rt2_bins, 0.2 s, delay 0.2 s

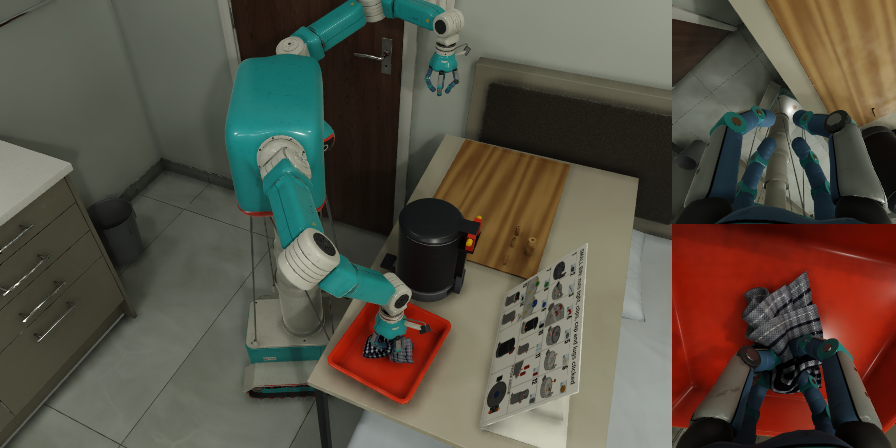R 277 -508 31, 1 0 -100, -93 -36 -1, 6, tips 0 -4 121, 14 0 121, 0 15 116, -14 0 121. L 501 223 340, -1 0 -100, 96 -29 -1, 28, tips 0 21 123, 20 0 123, 0 -20 123, -20 0 123. Base. Camera 155 -1298 1239, 0 72 -70, 100 -3 -3

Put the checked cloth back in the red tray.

0 128 128 128 128 128 128 117 128 124 127 132 128 128 128 131 128 124 128 128 128 128 128 128 128 128 199 128 128 128 128 128 128 128 128 128 128 128 128 128 128 128
